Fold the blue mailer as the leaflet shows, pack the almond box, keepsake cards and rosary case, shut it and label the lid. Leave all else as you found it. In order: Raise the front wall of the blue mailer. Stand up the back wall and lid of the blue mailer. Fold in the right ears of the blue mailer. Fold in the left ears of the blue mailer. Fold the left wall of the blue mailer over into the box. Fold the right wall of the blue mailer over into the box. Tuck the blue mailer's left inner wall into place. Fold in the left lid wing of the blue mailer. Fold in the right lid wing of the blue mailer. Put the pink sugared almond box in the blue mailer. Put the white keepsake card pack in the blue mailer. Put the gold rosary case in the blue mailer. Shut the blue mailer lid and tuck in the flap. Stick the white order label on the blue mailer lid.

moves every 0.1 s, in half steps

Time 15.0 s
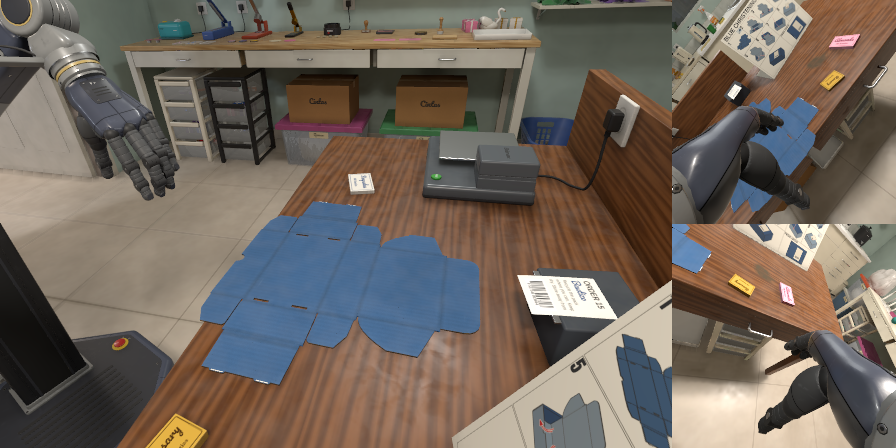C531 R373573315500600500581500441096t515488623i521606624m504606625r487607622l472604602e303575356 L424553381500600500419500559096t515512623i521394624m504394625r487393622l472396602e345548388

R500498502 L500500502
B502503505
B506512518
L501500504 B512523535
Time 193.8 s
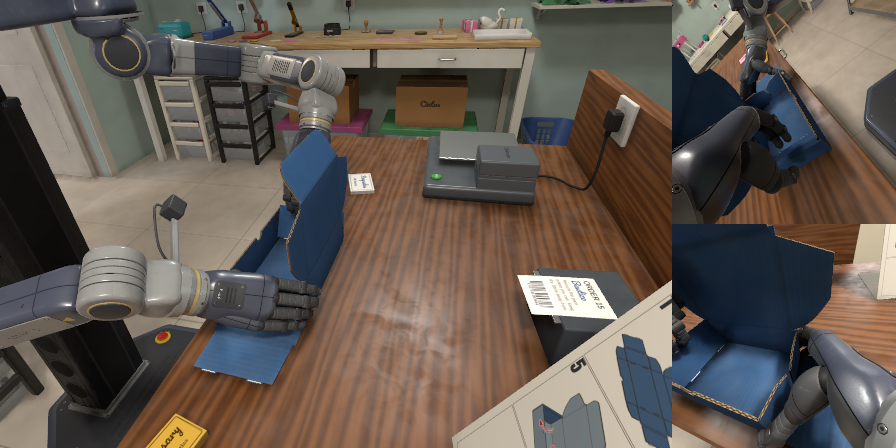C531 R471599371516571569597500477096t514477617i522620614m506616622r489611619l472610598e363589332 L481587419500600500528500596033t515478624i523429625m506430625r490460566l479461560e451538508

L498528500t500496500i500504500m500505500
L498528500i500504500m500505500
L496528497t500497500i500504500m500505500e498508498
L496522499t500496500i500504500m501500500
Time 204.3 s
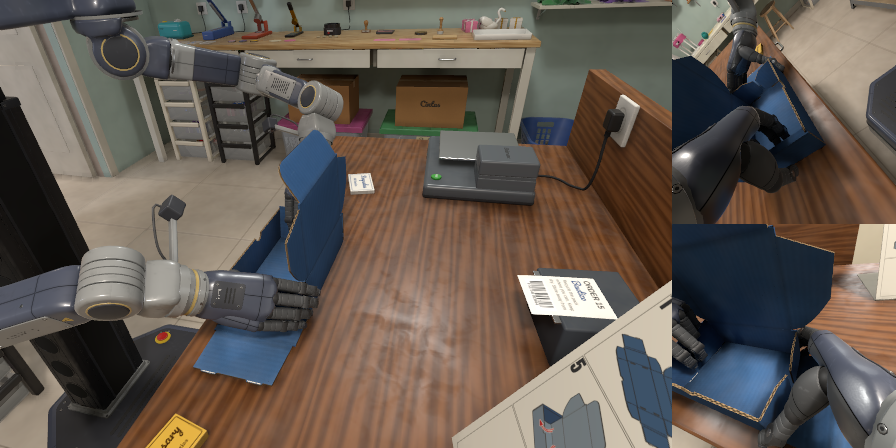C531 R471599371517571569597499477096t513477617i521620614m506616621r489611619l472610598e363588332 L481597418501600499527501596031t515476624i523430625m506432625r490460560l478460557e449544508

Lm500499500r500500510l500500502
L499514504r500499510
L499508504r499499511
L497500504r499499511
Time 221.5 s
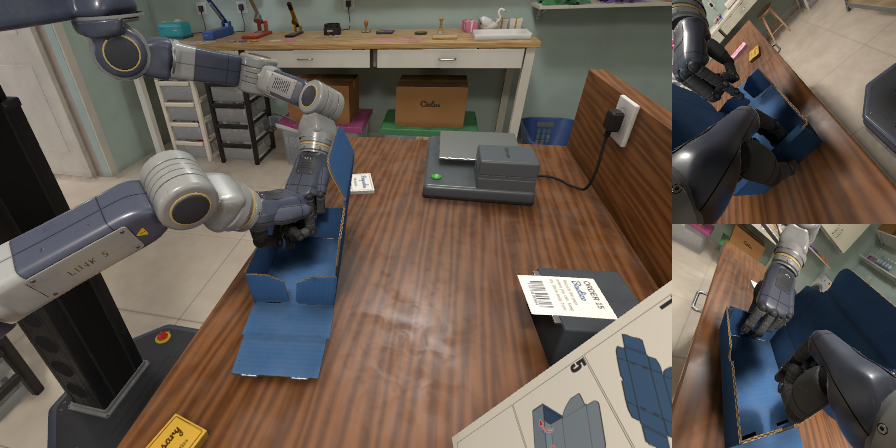C531 R479587384515597518562476575000t521544580i517548625m506544574r490540566l478539560e395565311 L480597419500600500529500596015t516470625i524439626m506440625r490460564l478461559e449544508

R514554525
R510556514500500498500
R507556507
R505550505e494514511
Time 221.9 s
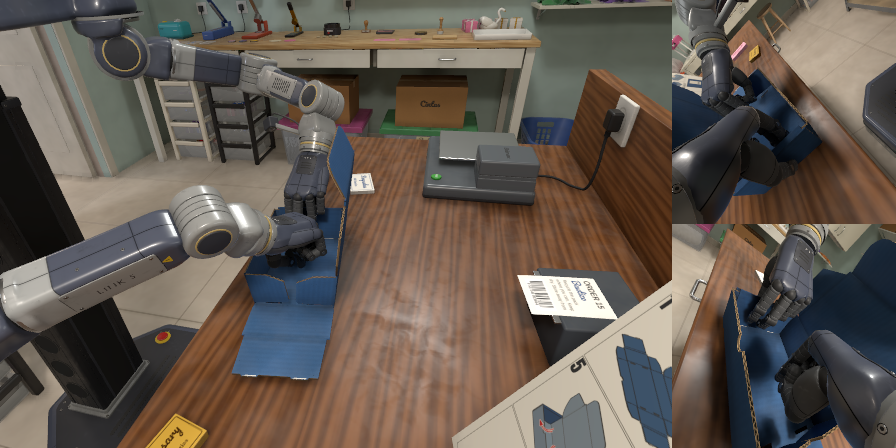C531 R481600387515597519562476575000t521544580i517548625m506544574r490540566l478539560e395570316 L480597419500600500529500596015t516470625i524439626m506440625r490460564l478461559e449544508

R502542502
R500536500
R498532500
Ri500502501
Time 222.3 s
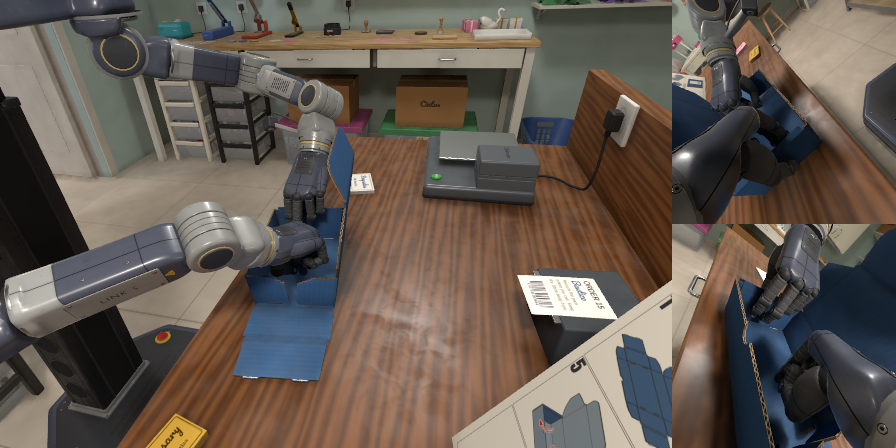C531 R482603388517596520562473574000t521544580i517546624m506544574r490540566l478539560e394572317 L480597419501600500529500596015t515470625i524439626m506440625r490459564l478461559e449544507

R498534500
hold
hold
R496532499i499503501 L500506502500488500500
L500506502500478502500e491496515
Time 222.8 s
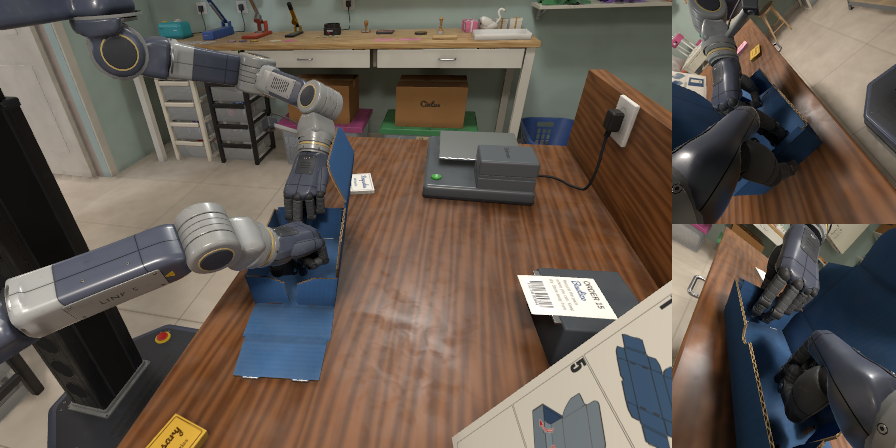C531 R482603388517596520562473574000t521544580i518546624m506544574r490540566l478539560e394572317 L480597419501600500525500597016t515470625i524440626m506440625r490459564l478461559e449544508

Ri499504501 L500508502500476502500
L500510502500476502500
Ri499504501 L499510504500484502500
Ri499503501 Li500501500
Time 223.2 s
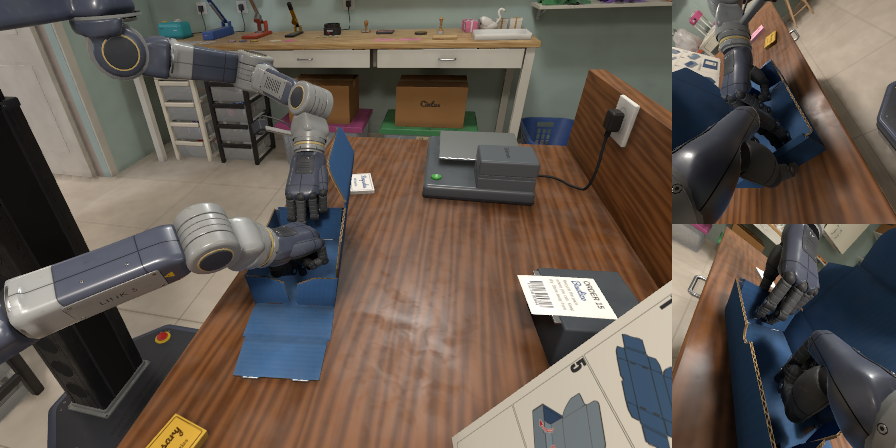C531 R482603388517596520562473574000t521544580i517546624m506544574r490540566l478539560e394572317 L480597418501600499510501599018t514472625i524440626m506440625r490459564l478461559e447543510

hold
hold
Ri499505502 Lt502488497i499503499m500503499
Lt503477493i498508497m499508496r500501499l501500498
Ri499506502 Lt505467487i498513495m499513494r500499498
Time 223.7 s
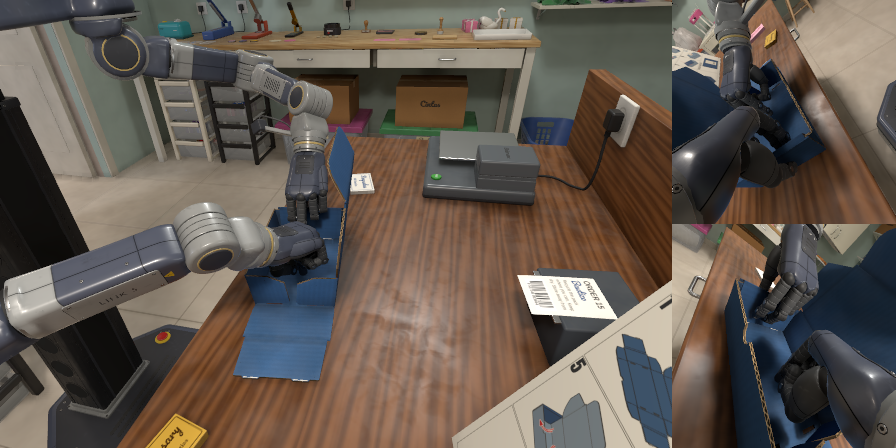C531 R482603388517596521562473574000t521544580i517547624m506544574r490540566l478539560e394572317 L480597418501600500510500599012t514471625i523444624m506444624r490458564l479460558e447543511

Lt505465485i498513495r500499498l501499497
Lt506465485i499508497m500506497r500499498
Li499504498m500503499r500500498l500500498
Lt505468486m500502499r500500499l500500498
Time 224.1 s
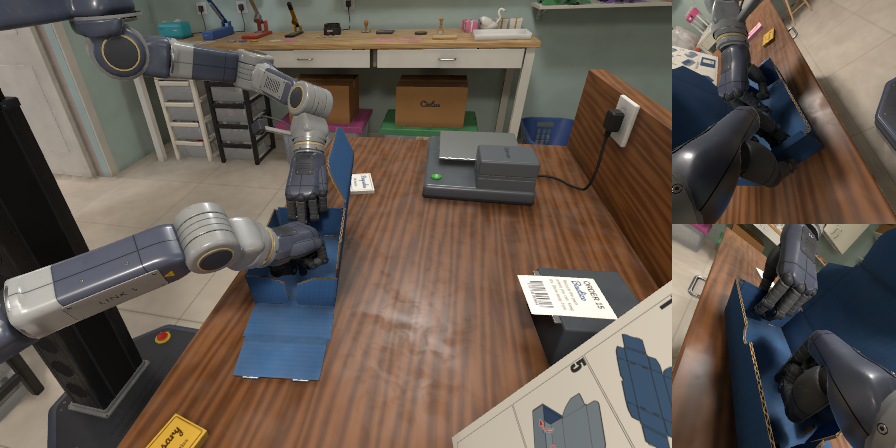C531 R482603388517596520562473574000t521544580i517547624m506544574r490540566l478539560e394572317 L480598419501600501511499599004t514467624i523448623m506448622r489453562l479460555e448543510

Ri499506502 L500506502r500501499l500500498
Lt505468486i499505498l500499498
Ri499507502 Ll500499498
Ll500499498
Ll500499498
hold
Ri498508502
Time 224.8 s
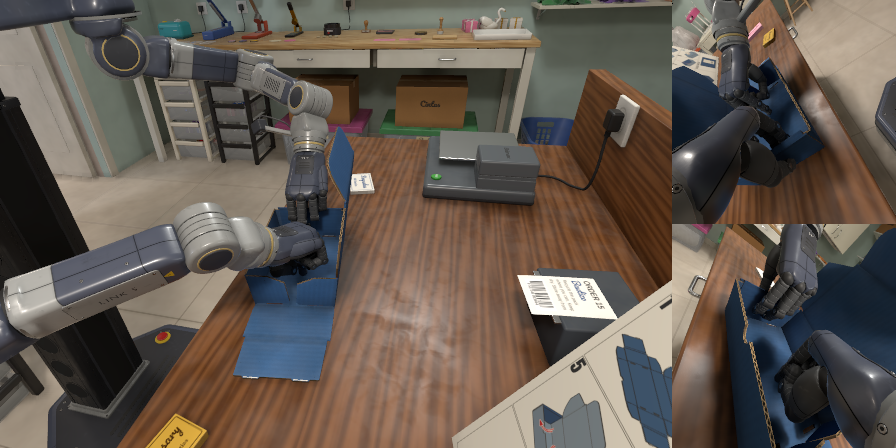C531 R482603387517596520562473574000t521544580i517547624m506544574r490540566l478539560e394572317 L480598419501600501511499599004t514467624i523448623m506448622r489452562l478458551e448543511

hold
Ri498509502 L500508500
L500512500
Ri498508502 L500514500
L500516502t506469486m500502499
L500518502
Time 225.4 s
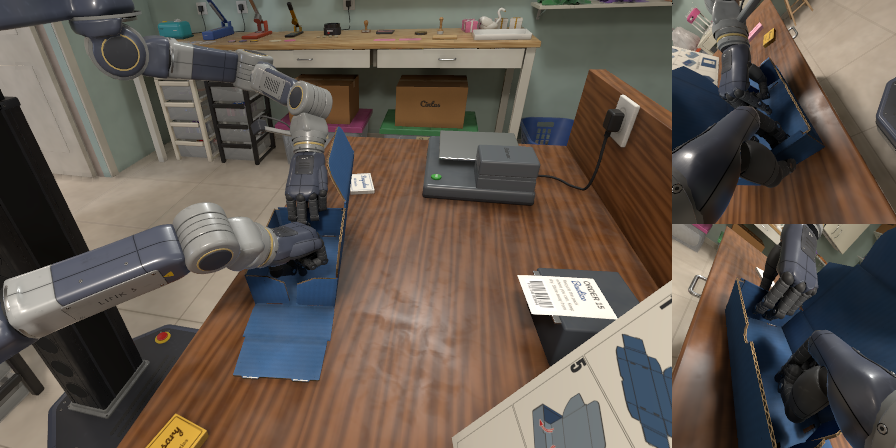C531 R482603387517596520562473574000t521544580i517547624m506544574r490540566l478539560e394572317 L480598419502600501511499599004t515467624i523448623m506448622r489452562l478458551e447543511

hold
Ri498508502 Lt504470487i499507497m499506496
hold
Ri498509502
Lm500505498
hold
L500518502t504473490i498504498m501503499
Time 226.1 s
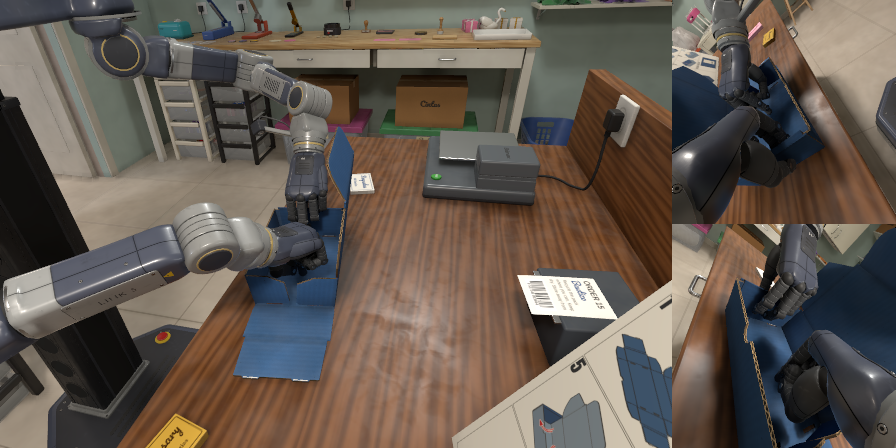C531 R481603387517596520562473574000t521544580i517547624m506544574r490540566l478539560e394572317 L480598419502600501511499599004t515467624i523449623m505449622r489453562l478458551e447543511

L500522502t503476491i499503498m501502499
L500524502t503478492i499502499
Ri498510502 L499526504t503479492m500501499
L499528504t503480493
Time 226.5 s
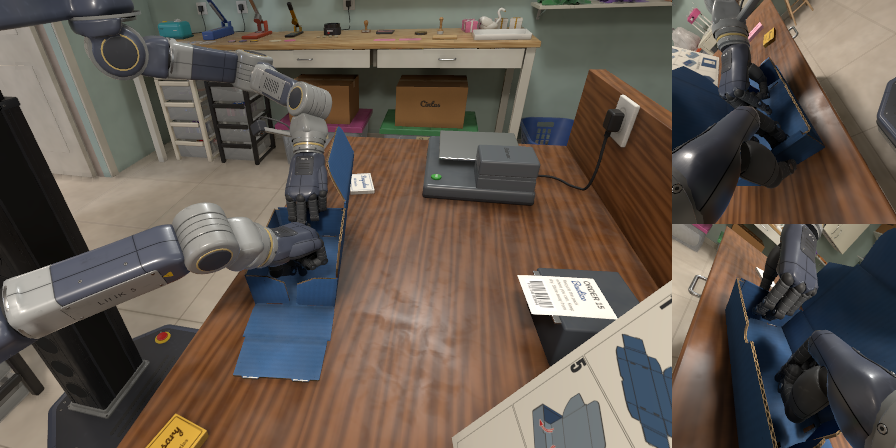C531 R481603387517596520562473574000t521544580i517548624m506544574r490540566l478539560e394572317 L480598419502600501511499599005t515468624i522448623m506448622r489453561l478458551e447543510

Ri498511502 L499530504i500501500m499500500r500501499
Ri498511502 L499532506t502480494
Ri498512502 Lt502481494
Lr500502499
Ri498512502 Li500501499m501500500
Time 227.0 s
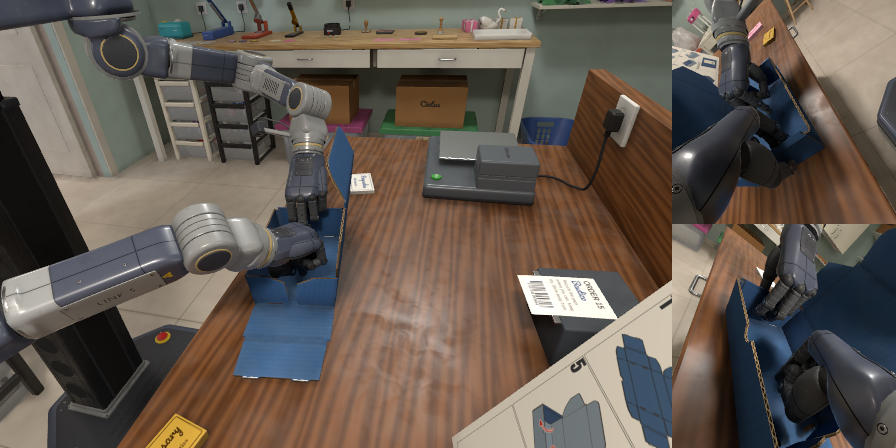C531 R481603387517596520562473574000t521544580i517548625m506544574r490540566l478539560e394572317 L480598419502600501511499599007t515469624i522448623m505448622r489453561l478458551e447543510

Ri498513502
hold
Ri498514503 Li500501500
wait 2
L499522506
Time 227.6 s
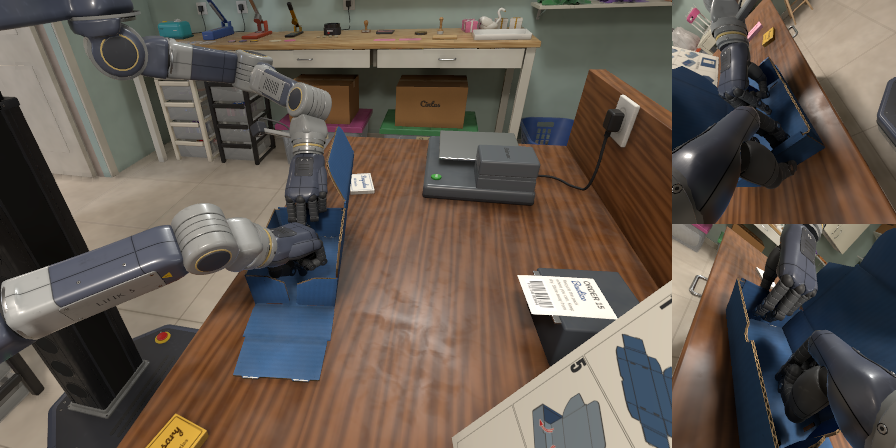C531 R481603387517596520562473574000t521544580i517549625m506544574r490540566l478539560e394572317 L480598419502600501511499599008t515470624i523447623m506447622r489453560l478458551e448543510

L499514506
L499506506
L499500504t502481494
hold
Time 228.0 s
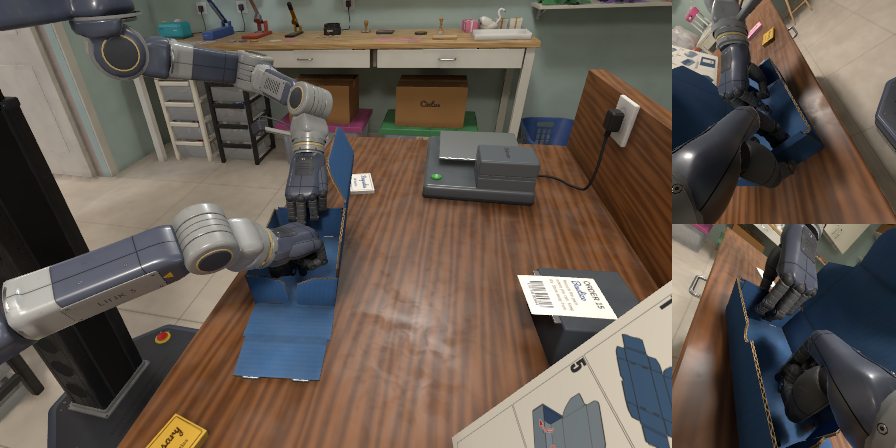C531 R481603387517596520562473574000t521544580i517548625m506544574r490540566l478539560e394572317 L480598419501600501511499599007t514469624i523447623m506447623r489453561l478458551e447543510

L500502502
Ri497515503 L500502502498498502500t503483495r501501499
Lm499502499
Lt503484495
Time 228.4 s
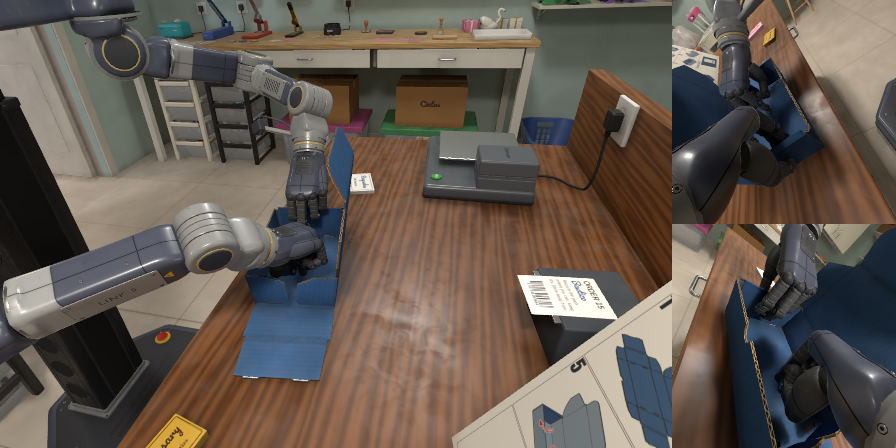C531 R481603387517596520562474574000t521544580i517548624m506544574r490540566l478539560e394572317 L480598419501600501510499599006t514467624i523447624m506446623r490454559l478458551e447543511

Lt501493498i500501499m500501499
Lt500501500i500499500m501500500r499500501
Lt500502500i500498500m501498500
L500502500t500503499i500497500m500497500
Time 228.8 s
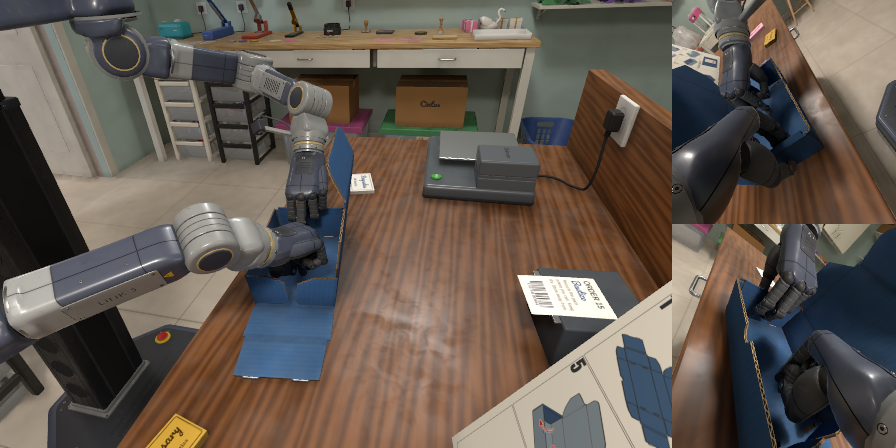C531 R481603387517596520562474574000t521544580i517548625m506544574r490540566l478539560e394572317 L480598419501600500510500600011t514470624i523445624m507445623r489454560l478458551e447544511

Lt500503500i500496500m500496500
Lt501508500i500489501m500489501r501501501l500501502
Li500486502m500486502r501504504l501502503
Lt501504500i501487501m500486502r501506506l501502505
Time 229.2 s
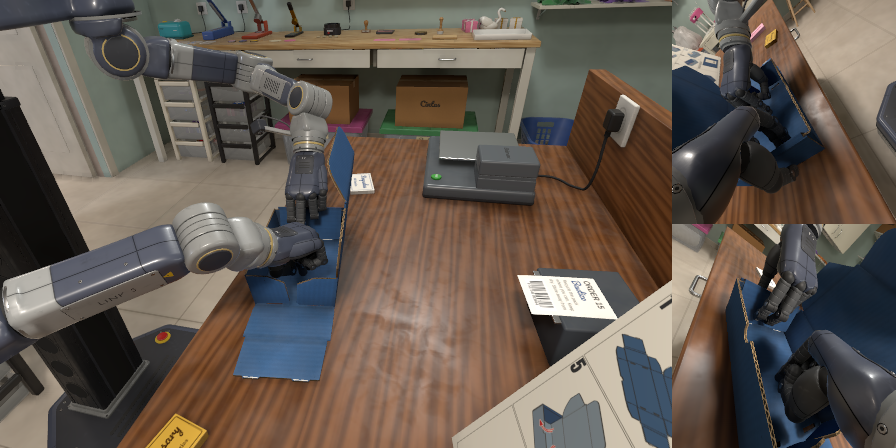C531 R481603387517596520562474574000t521544580i517548625m506544574r490540566l478539560e394572317 L480597419500600500510500600031t515477624i523431625m507431624r490456561l479460553e447544511

Li501491500m500493501r501505506l500501503
Li501495500m500500501r500502505l500500502
Li500500501m500503500r500502506l500500502
Li500504500r500501506
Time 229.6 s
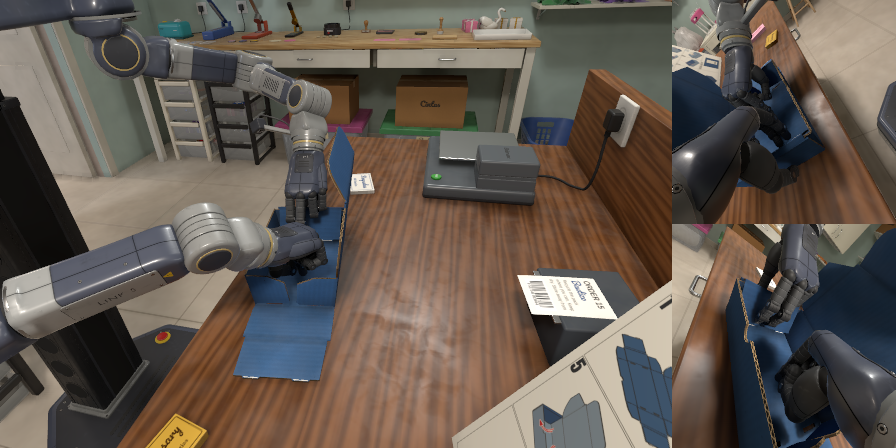C531 R481603387517596520562473574000t521544580i517548625m506544574r490540566l478539560e394572317 L480597419501600500509500600036t515477624i524425626m507428626r490461565l478461557e447543511

Lm500503500r500501506l500500502
Li500503500l500500502
L502506502r500499505
L501500504m499502499r500499505e502490502
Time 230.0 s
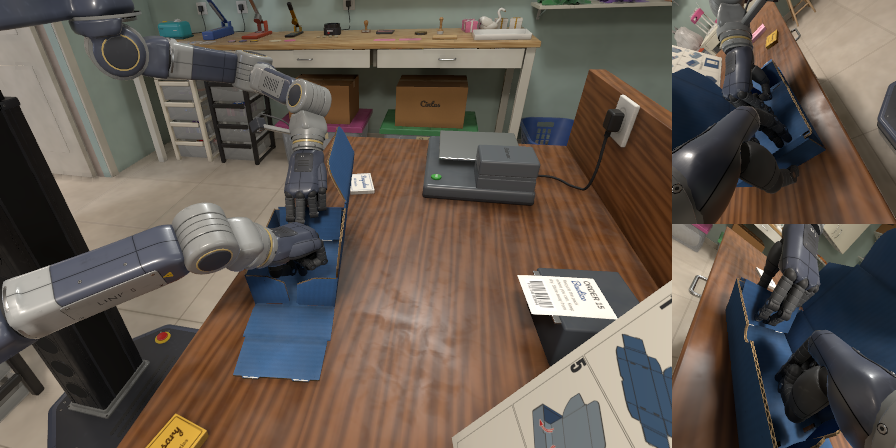C531 R481603387517596520562473574000t521544580i517548625m506544574r490540566l478539560e394572317 L480596419501600500509500600033t515477624i524429626m507429626r490461568l478461559e447543511

L503498505
Lr500500503
hold
Lr500500501
hold
L502502502494500501500m501501500
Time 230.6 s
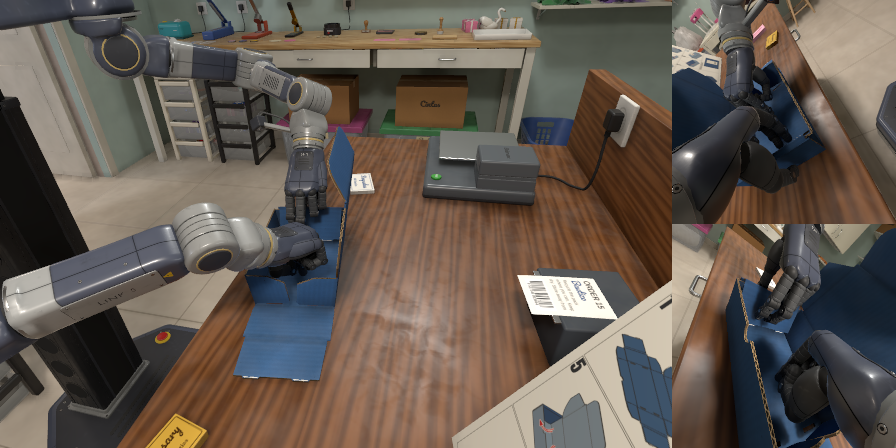C531 R481603387517596520562473574000t521544580i517548625m506544574r490540566l478539560e394572317 L480596419501600500510500600033t515477624i524429626m506430625r490461570l478461559e447542511

L503500505486500501500r500500499
L503500505479500502500
L503500505477500504500r500500498
L501500504483500503500r500500498
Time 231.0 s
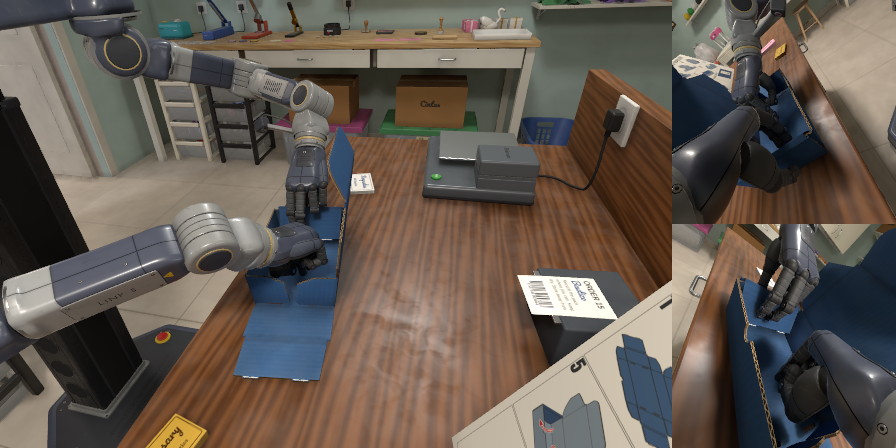C531 R481603387517596520562473574000t521544580i517548625m506544574r490540566l478539560e394572317 L480595419499599486510514599033t515477624i524429626m507430626r490461569l478461559e442549514

L502502502r499499497
L502502500498500500500r500499498
hold
Lm499501499
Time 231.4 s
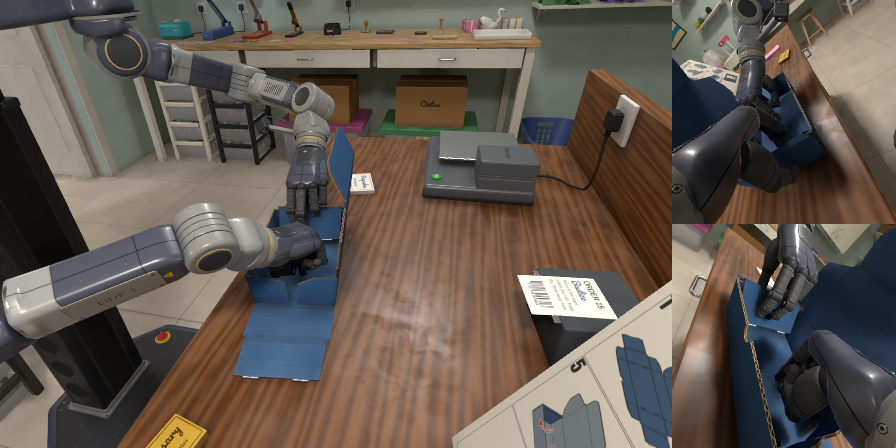C531 R481603387517596520562474574000t521544580i517548625m506544574r490540566l478539560e394572317 L480595419499598482510518598033t515477624i524429626m507430625r490460566l478461559e440551514

hold
hold
L504504503
L506504503
hold
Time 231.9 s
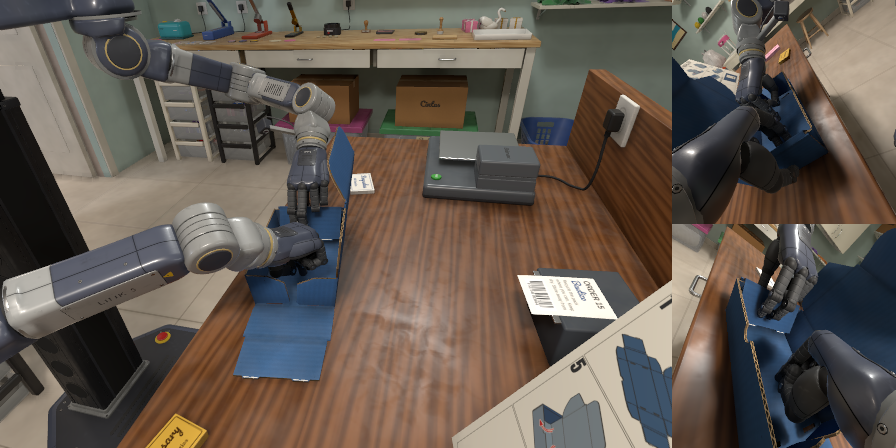C531 R481603387517596520562474574000t521544580i517548625m506544574r490540566l478539560e394572317 L480596419499598483510518598033t515477624i524429626m506430625r490460566l478461559e440551514

L502502500
hold
Li497504500m498504501r500502498l501501498
Li498503500
Li498503500r500501497l500501498
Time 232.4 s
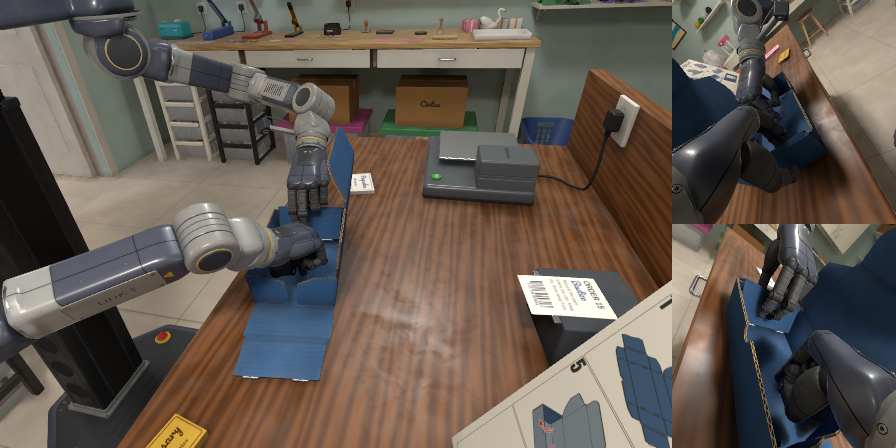C531 R481603387517596520562474574000t521544580i517548625m506544574r490540566l478539560e394572317 L480596419499598483510518598031t515477624i522432626m504432626r490462564l479461557e440551514

Li499503500r500501497l500501498
Li500503500l500500498
Li501504500r500501498l501500498
Li502504500r500501498
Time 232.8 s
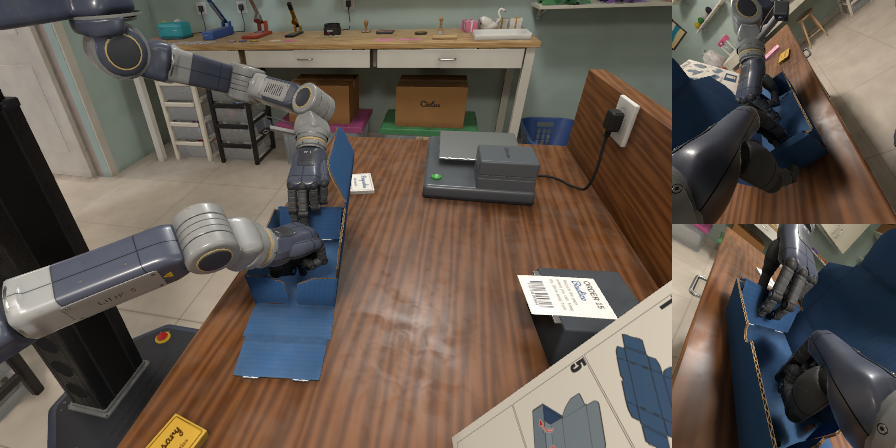C531 R481603387517596520562473574000t521544580i517548625m506544574r490540566l478539560e394572317 L480596419499598483510518598029t515477624i522434626m504433626r491463561l479462555e440551514

hold
Li501504500
Li500503500
hold
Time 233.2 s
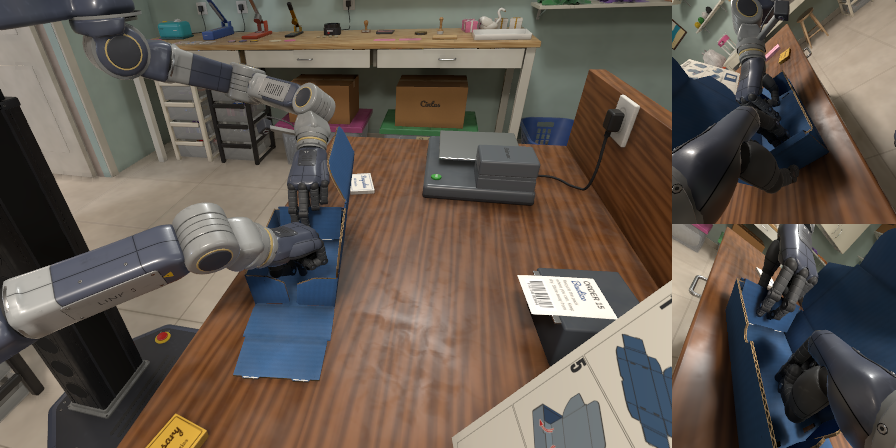C531 R481603387517596520562474574000t521544580i517548625m506544574r490540566l478539560e394572317 L480596419499598483509518598028t515477624i524435627m504434626r491463561l479462555e440551514

hold
L502504502t500495500i500505498m502506499r499497506l500499505
L502506502
Li500504499m502505500
Lt500496500i500501500m501499500
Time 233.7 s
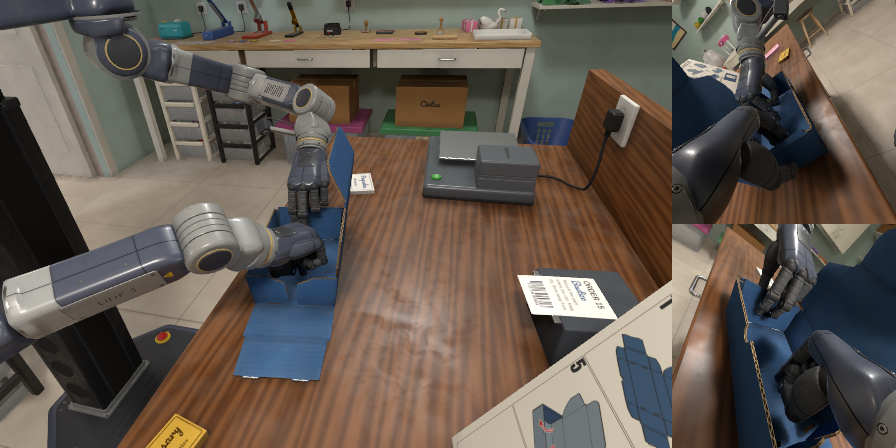C531 R481603387517596520562474574000t521544580i517548625m506544574r490540566l478539560e394572317 L480596419499598482510518598020t515473624i524438626m506438626r490461565l479461559e440551514

Lt500496500
Lt500496500
Lt500496501
Lt500496499i499504499m500503499r500499500
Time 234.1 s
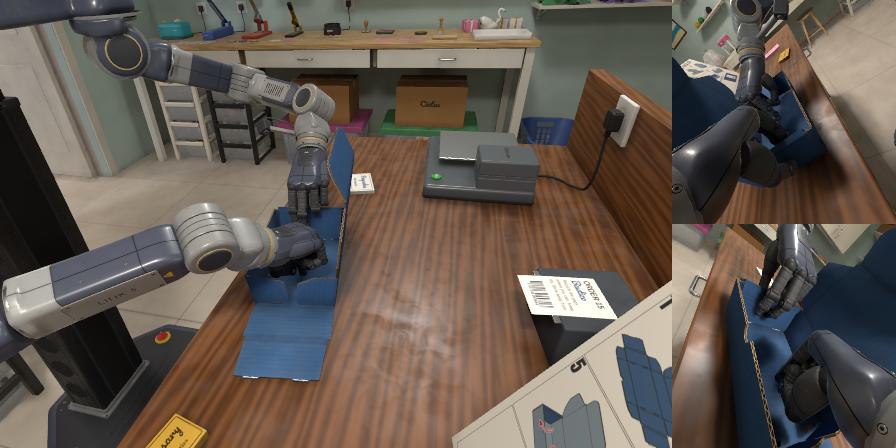C531 R481603387517596520562474574000t521544580i517548625m506544574r490540566l478539560e394572317 L480596420499598483510518598017t515469625i524438626m507437625r490460566l479461559e440551514

Lt501487495i499509497m499507497r500499498l500500498
Lt502478491i498513495m499511495r500500497
Lt502477491i498512496m499510496r500500497l501500497
Lt502478491m500505498r500500497
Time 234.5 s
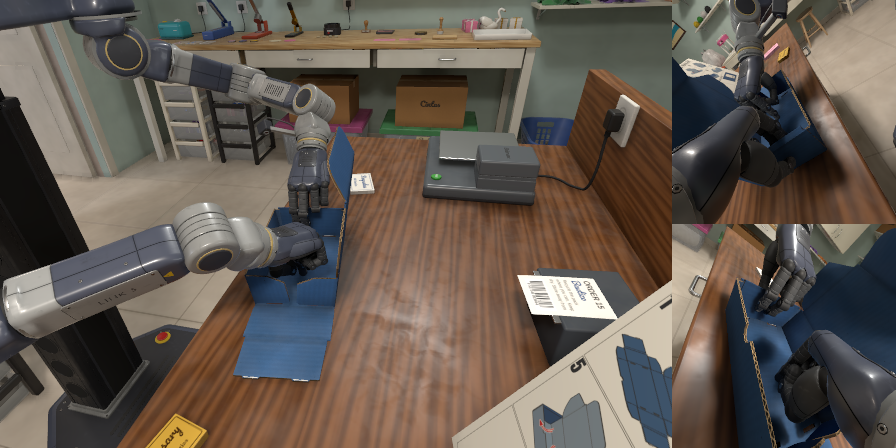C531 R481603387517596520562474574000t521544580i517548624m506544574r490540566l478539560e394572317 L480596420499599483510517598005t515465623i523445623m506445622r490460563l479461557e440551514

L501500496m500504499r500500497l501499498
Lt502478492r500500497l500500498
Lt500498499i500501500m500501500r500500501l501500500
Lt499514501i500501500r500500501
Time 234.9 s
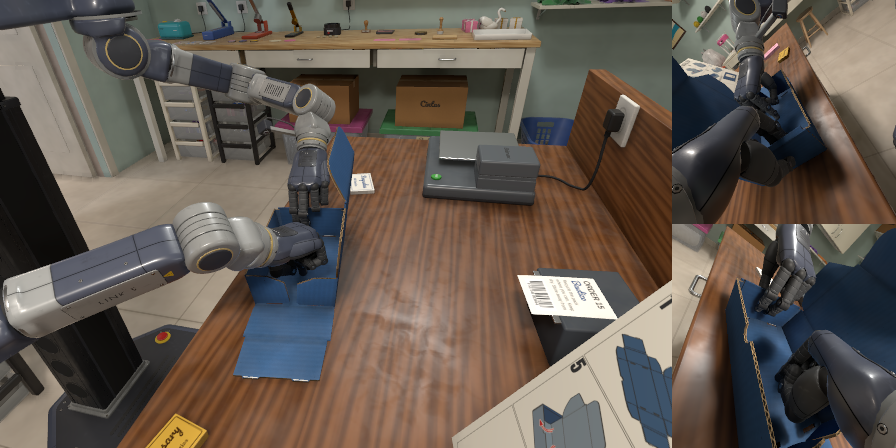C531 R481603387517596520562474574000t521544580i517548624m506544574r490540566l478539560e394572317 L480596420499599483510517598005t515465623i523445624m506444623r490460561l479461555e440551514

Lt499515501i500501500
Lt499516500m500500499
Lt499505499
Lt500497499
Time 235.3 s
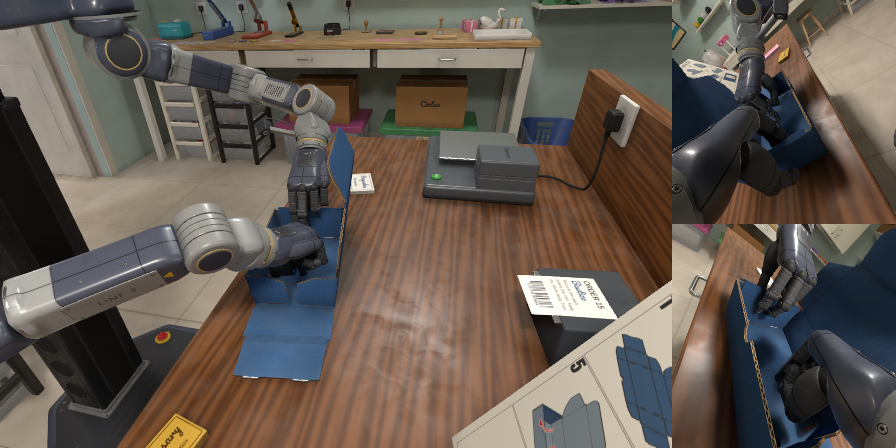C531 R481603387517596520562473574000t521544580i517548625m506544574r490540566l478539560e394572317 L480596419499598483510517598022t514481623i523444624m506444622r490460562l480461556e440551514

Lt500494500i500501499m500501500
Lt500495500
Lm500501500
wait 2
L502504502
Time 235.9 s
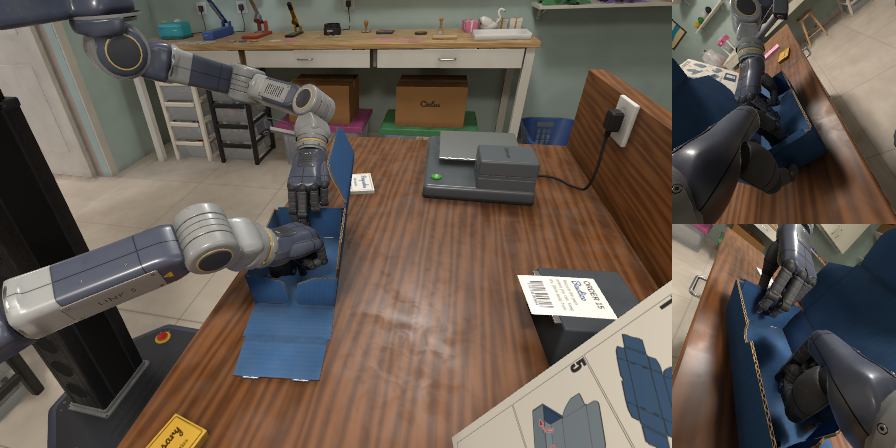C531 R481603387517596520562473574000t521544580i517548625m506544574r490540566l478539560e394572317 L480596419499598483510517598016t514475623i523444624m506444623r490460562l480461556e440551514

L502506502
L503508505
L503510505
L503512507i500501500
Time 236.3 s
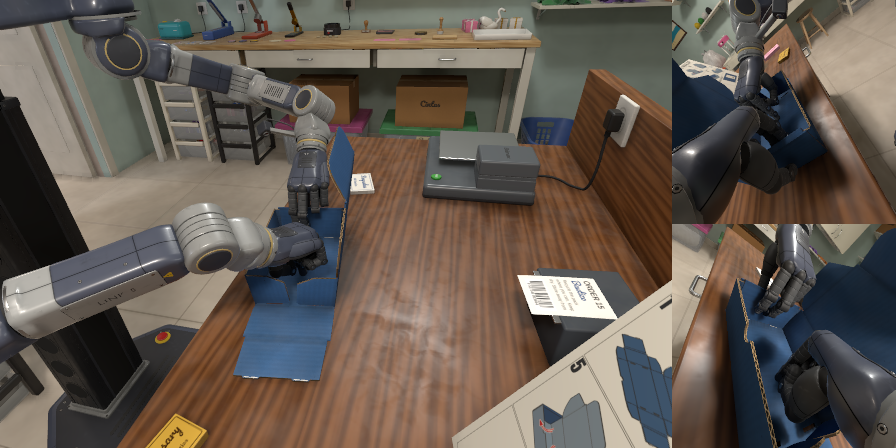C531 R481603387517596520562473574000t521544580i517548625m506544574r490540566l478539560e394572317 L480597419499598482510518598016t514475623i523444624m506444623r490459561l480461556e440552514

L503514507
L503518507
Ri498515503 L503520509
Li499500500
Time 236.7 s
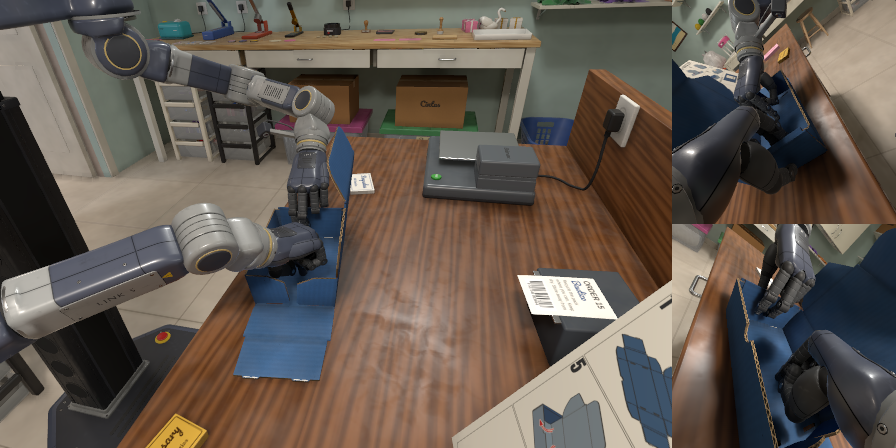C531 R481603387517596520562473574000t521544580i517549625m506544574r490540566l478539560e394572317 L480597419500598482510518598016t514475623i523444624m506444623r490459561l480460556e440552514

Li499501500
hold
Li500502499
hold
L502518511
Li500501500
L504520513
L503520515
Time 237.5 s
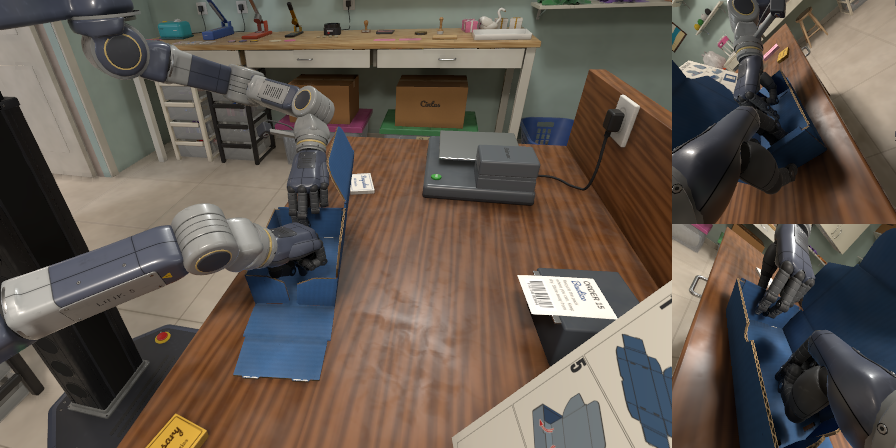C531 R481603387517596520562473574000t521544580i517549625m506544574r490540566l478539560e394572317 L480597419500598482511518598017t514475623i523443625m506443623r490458561l480460556e440552514

L503520515
L503520515r500501500l501500500
Ri497514502
hold
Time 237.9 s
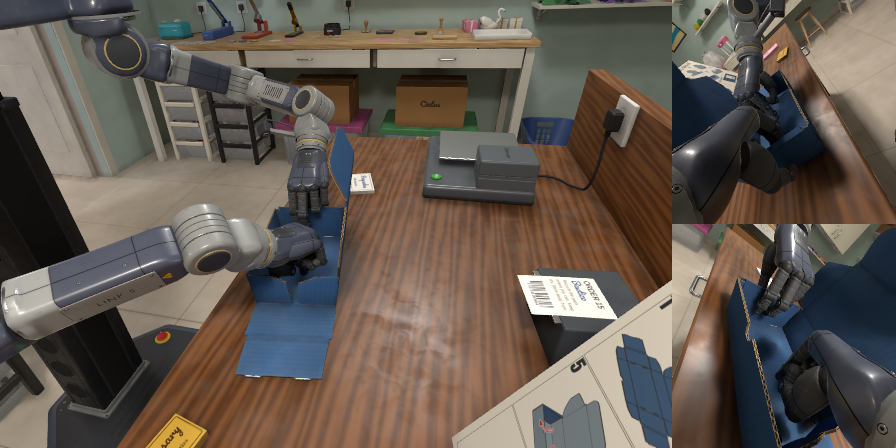C531 R481603387517596520561473574000t521544580i517552626m506544574r490540566l478539560e394572317 L480597420501598482511517598017t514475623i523443625m506443623r490458560l480460556e439552515

hold
hold
L502520511
Ri498510502 L502520513
L501520514e495502503
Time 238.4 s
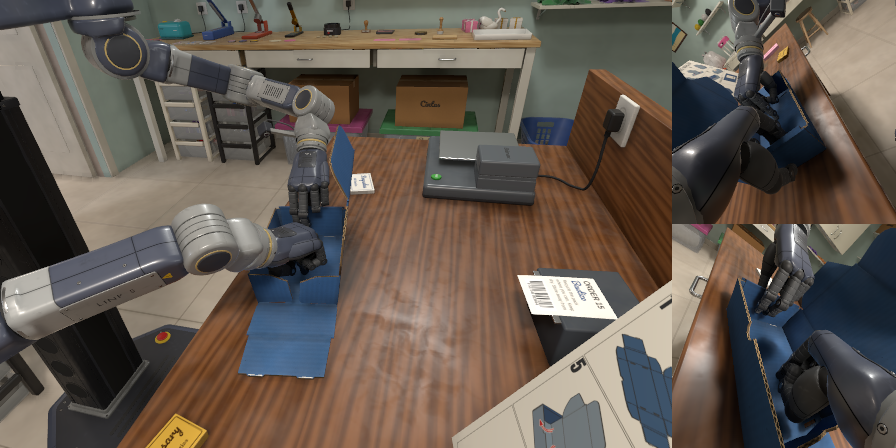C531 R481603387517596521561473574000t521544580i516553626m506544574r490540566l478539560e393572317 L480597421501598482510518598017t514475623i523443625m506443623r490458561l480460556e439552515

Ri498509501 L501522514e495502503
Ri498508501
Ri499507501
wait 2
Ri499507501 L502522511
L503524509
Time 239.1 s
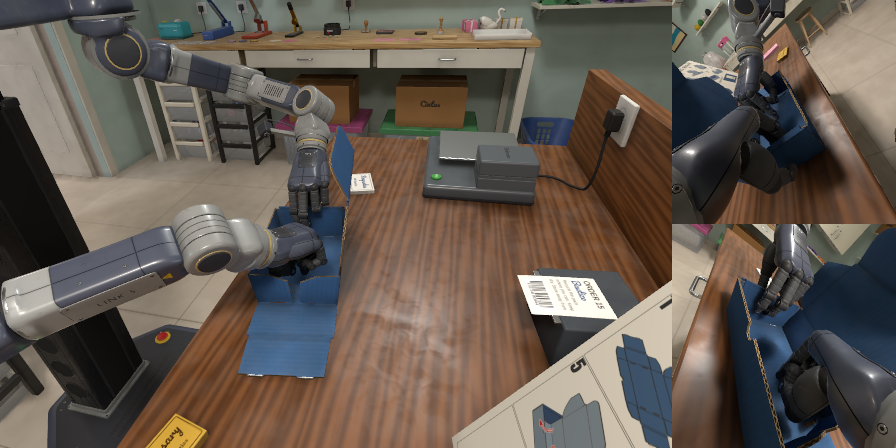C531 R481603387517596521561473574000t521544580i516552626m506544574r490540566l478539560e393572317 L480597421501598482511518598017t514475623i523443625m506443623r490458561l480460556e439551515

Ri499506501 L501526508
L501526506
hold
Ri499506501 L501526508
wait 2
Li497511495m499509497
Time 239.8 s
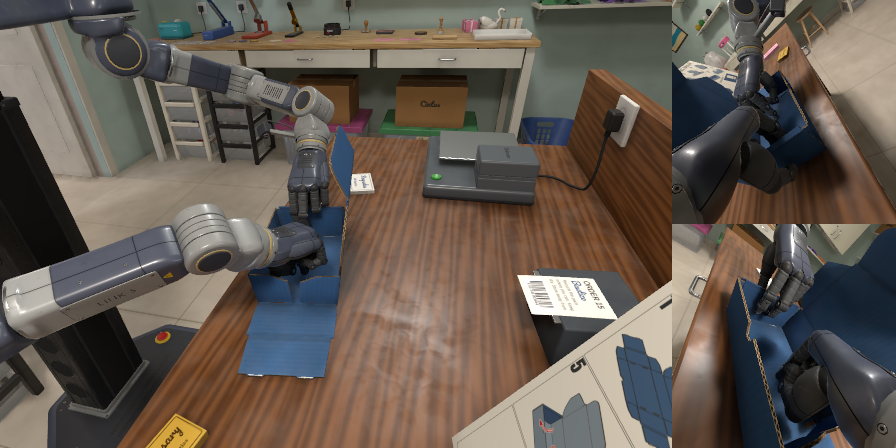C531 R481603388518596521561473574000t521544580i517552626m506544574r490540566l478539560e394572317 L481597420501598482510518598016t514475623i523444625m506444623r490458560l480460555e439552515

Ri499505501 Li497512495
Li498512494m499509496
Li499512494m500510495
Lm500510494
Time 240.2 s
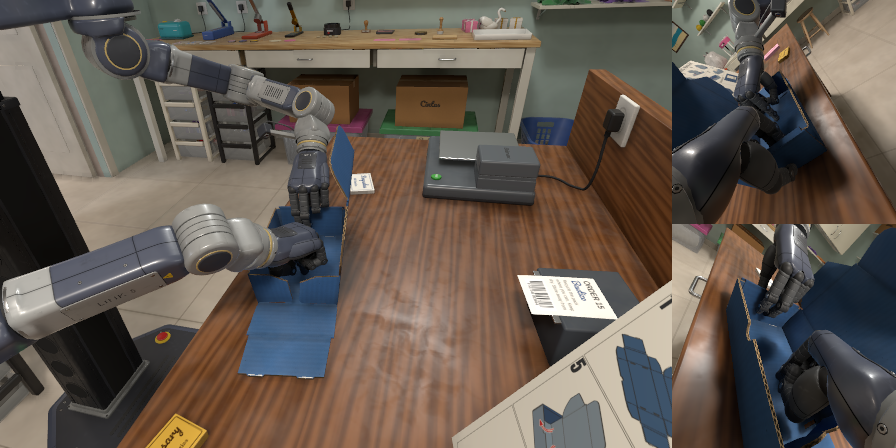C531 R481603388518596521561473574000t521544580i517552626m506544574r490540566l478539560e394572317 L480597420500598481510518598012t514475623i520448623m505448622r490458558l480461555e439552515

Li500511495m500511493
hold
Ri499504501 Lm502511493
Li500510496
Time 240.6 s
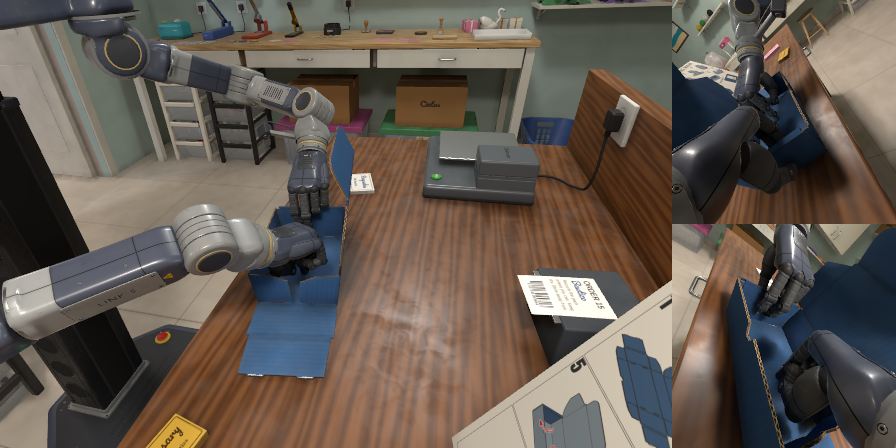C531 R481603387518596521561473574000t521544580i517552626m506544574r490540566l478539560e394572317 L480598419501598481510519598011t514474623i521449622m506449621r490458558l480461555e439552515

Li500509496
Ri499503500 Li499509496
Li498510496
hold
L501522514i498510495
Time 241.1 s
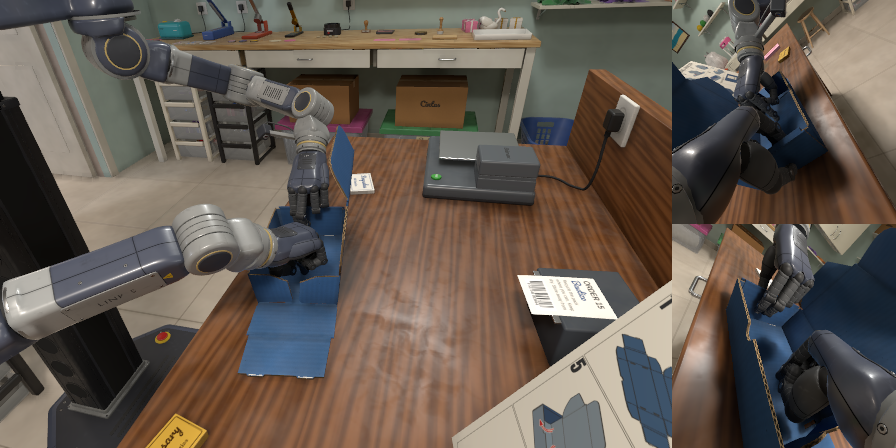C531 R481603388518596521561473574000t521544580i517551625m506544574r490540566l478539560e394572317 L480598419501598481510519598010t514474623i522450623m508450621r490459557l480461555e439552515

L501520514i498512494
L501518514
Ri499503500 L501516514
Li497511494
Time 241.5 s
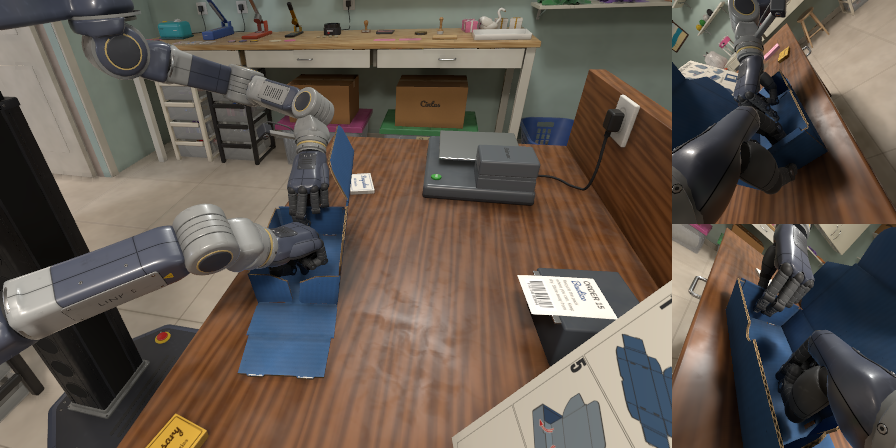C531 R481603388517596521561473574000t521544580i517551625m506544574r490540566l478539560e394572317 L480598419501598481510518598008t514474623i523452622m507451620r490458558l480461555e439552515

L502514513m497509495
L502512513
L502510513
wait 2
L502512513m497510494
L502516513m497510493
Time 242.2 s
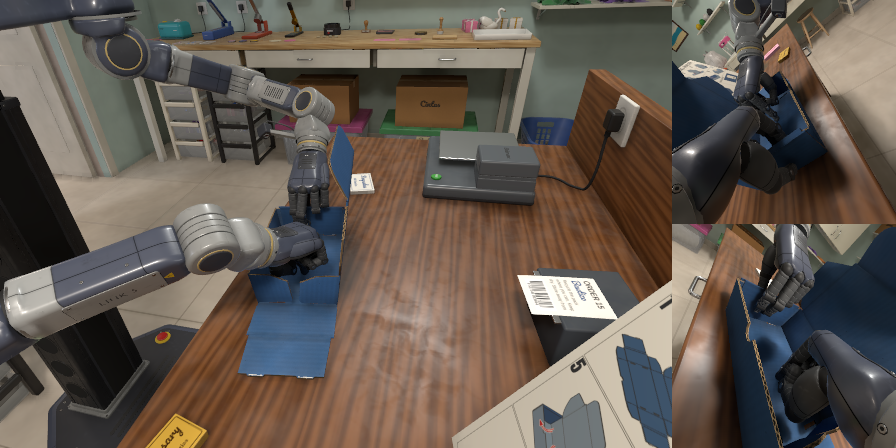C531 R482603388517596521561473574000t521544580i517550625m506544574r490540566l478539560e394572317 L480597419500598481510518598008t514474623i522452622m507451620r490459558l480461556e439552514

L502518513
L502520513
L502522513
L502524511
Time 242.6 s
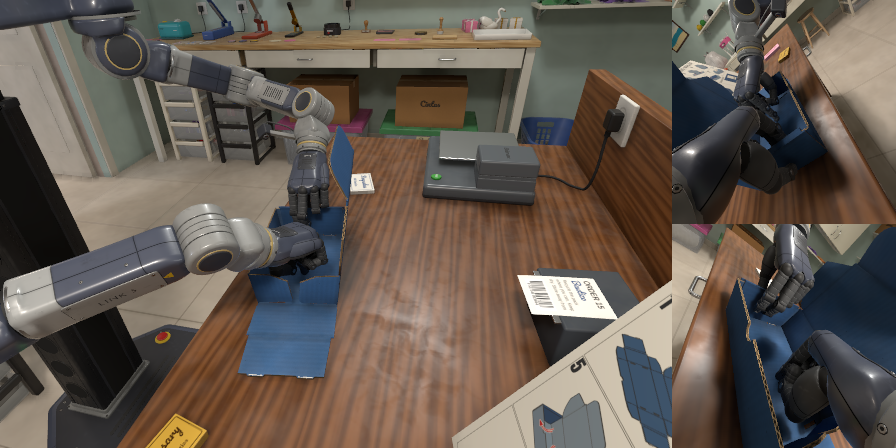C531 R481603388518596521561473574000t521544580i517551625m506544574r490540566l478539560e394572318 L480598419500598481510519598008t514474623i522452622m506452620r490459557l480461555e439552514

L502526511
L502528513
L502528513t501500500
Lt501499500
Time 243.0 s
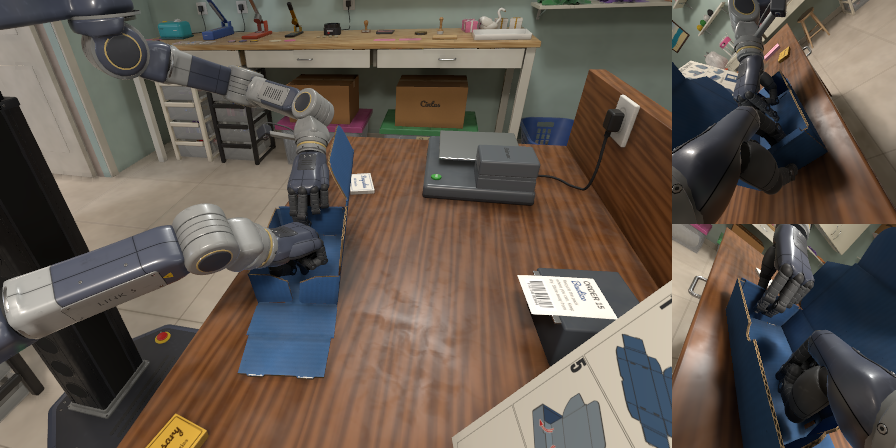C531 R481603388518596521561473574000t521544580i517551625m506544574r490540566l478539560e394572318 L480598419501598481510519598008t514475623i522453622m506452619r490458557l480461555e439553514

Lt502500501i498509495m499509495
Lt502501501
Lt501502501i498508495m500508496
Lt499500500m501507496
